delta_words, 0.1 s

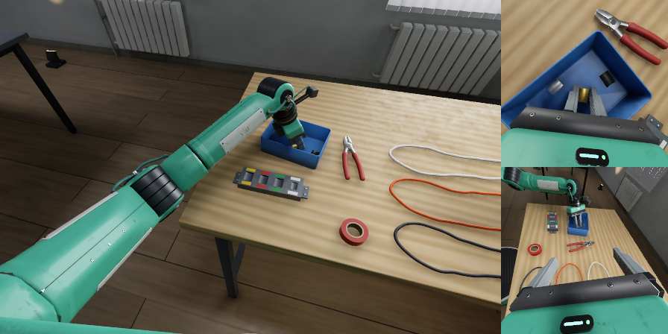R 482 289 381, -69 53 50, 35 -36 86, 110. L 150 544 573, 43 90 10, 23 -1 -97, 21. Camera 566, 0 75 66, 100 0 0

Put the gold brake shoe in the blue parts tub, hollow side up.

R right 0 tipaway 0 L right 0 tipaway 0 close 4
